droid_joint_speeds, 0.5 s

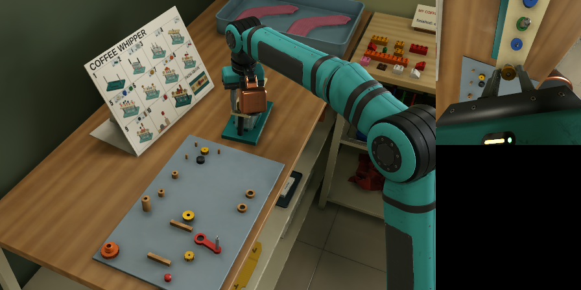R joints 54 15 85 0 80 -159, 497 -605 130, 0 0 -100, -96 -26 0, 37. Camera 458 527 980, 7 -74 -67, -100 -10 1

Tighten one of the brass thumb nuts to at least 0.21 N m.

[0.00, 0.00, 0.00, 0.00, 0.01, 0.01, 0.80]
